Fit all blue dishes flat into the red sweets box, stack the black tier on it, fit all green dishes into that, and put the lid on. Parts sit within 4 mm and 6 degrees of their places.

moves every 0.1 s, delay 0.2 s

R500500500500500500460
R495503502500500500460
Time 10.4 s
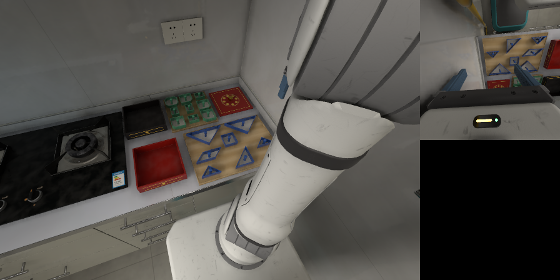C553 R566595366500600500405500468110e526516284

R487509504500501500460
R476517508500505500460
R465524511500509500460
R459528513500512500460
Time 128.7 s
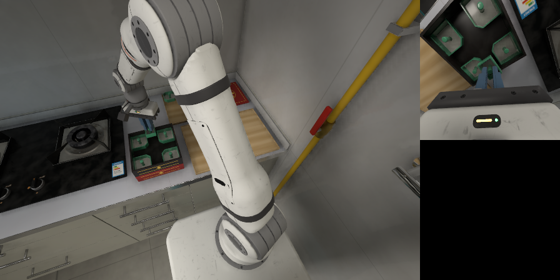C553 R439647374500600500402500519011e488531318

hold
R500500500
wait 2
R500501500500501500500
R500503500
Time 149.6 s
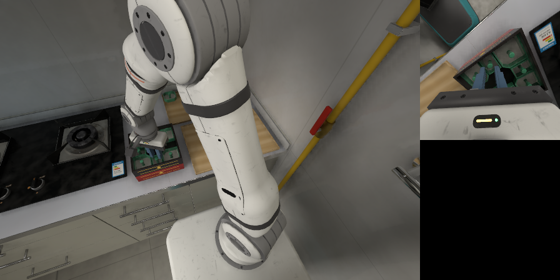C553 R449653349500600500402499520020e494524306

R516499555500495500508
R516500554501495500500
R515500554501495500500
R515500555500495500500
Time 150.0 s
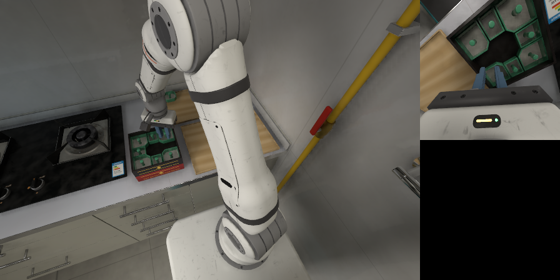C553 R456651371500600500401500515025e496527315

R515500555500494499500
R516500555501494499500
R515500554501495500500
R515499554501495500500
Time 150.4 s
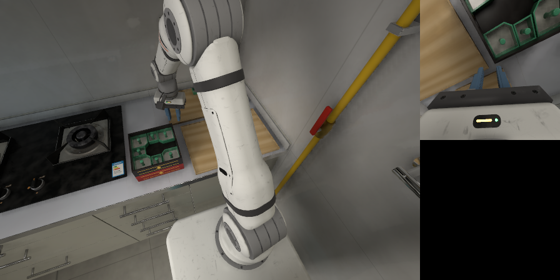C553 R462651394500600499400500506028e496533328

R515499554501495500500
R515500554500495500500
R516500554500495500500
R516500555501495500500
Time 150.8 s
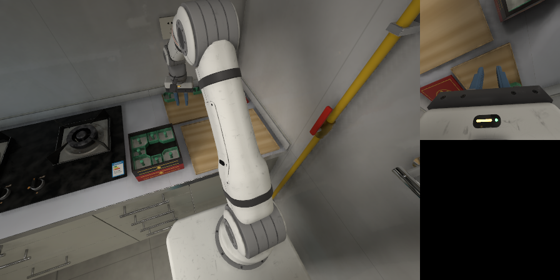C553 R468651415500600500400500500028e498542341

R515499554501495500500
R515500554501494500500
R515501554501495500500
R514506551501496500500
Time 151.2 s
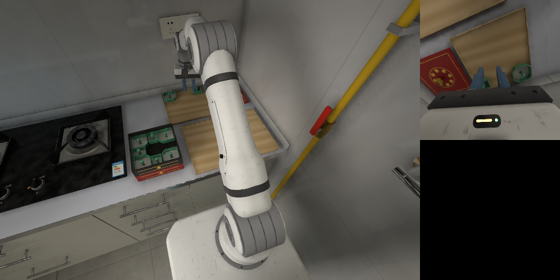C553 R476651441500600499400500491028e499555356

R512511546501497500500
R508515530
R504515514
R500509504
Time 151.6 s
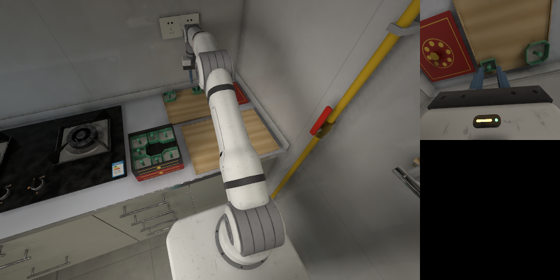C553 R481655461500600500401500485028e501578370

R500505502
R500503501500499500500
hold
hold
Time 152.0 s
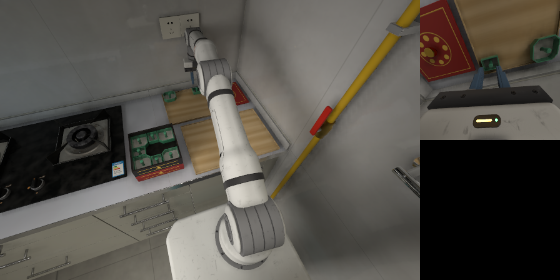C553 R482659463500600500401500485028e502586373

hold
R499506501
R498513502
R498520503
R499521502500501500500
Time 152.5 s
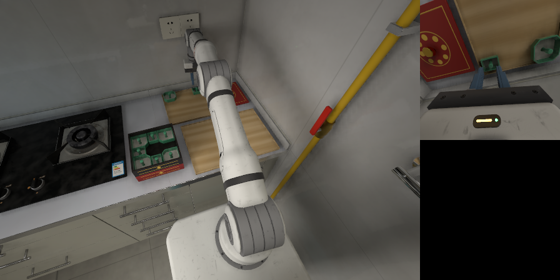C553 R482661463500600500401500485028e502587373

R500517500
R500509500
hold
R500501500
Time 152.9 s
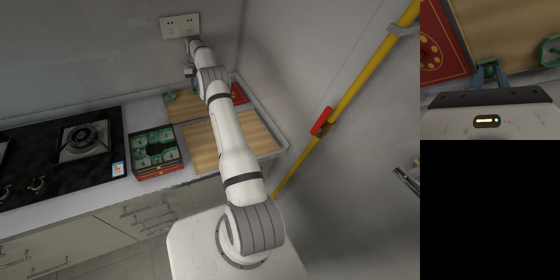C553 R481668464500600500401500485028e501593374

R500500500500500500479
hold
hold
hold
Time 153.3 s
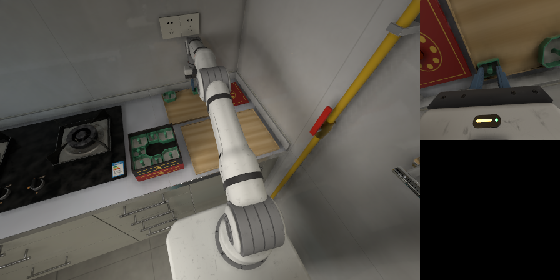C553 R481669464500600500401500485028e501593374

hold
hold
R500498500
R500488500500500500495
R500476498
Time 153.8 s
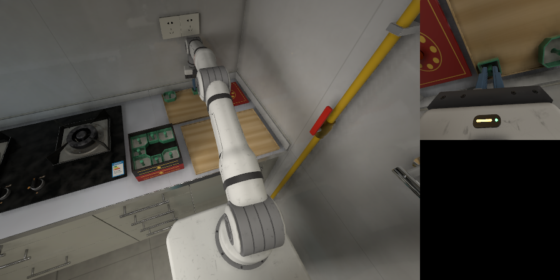C553 R481669464500600500401500485012e501593374

R499460493
R497451485500499500500
R493456471
R490468458500498499500
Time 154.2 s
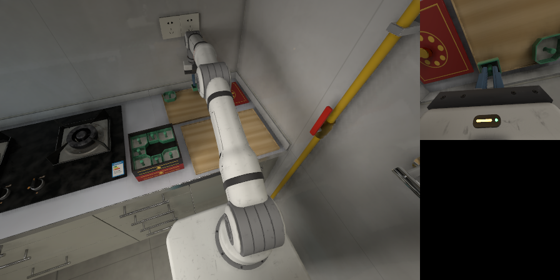C553 R481662464500600500401500485012e501587373

R488482449
R488493445500498500500
R487499443
R487500443499498500500
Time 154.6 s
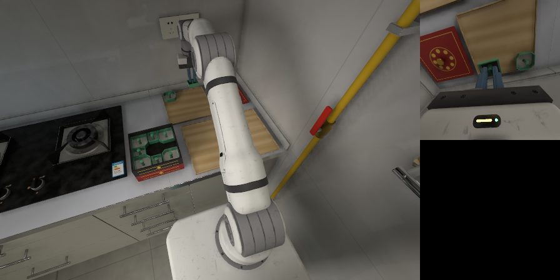C553 R478646450500600501401501483012e500561360

R487500443
R487500444499498500500
R487500444
R487500444499498500500
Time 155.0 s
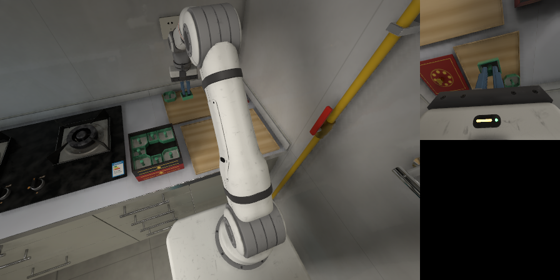C553 R471645423500600501402500481012e499544344

R487500444
R487500444499499500500
R487499444499498500500
R487499445
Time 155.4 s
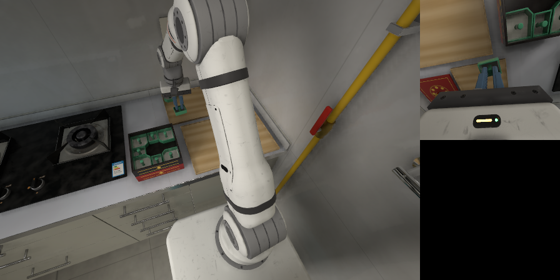C553 R466645399500600500402500478012e499533329

R487500447500498500500
R488501451
R491503464
R495504478
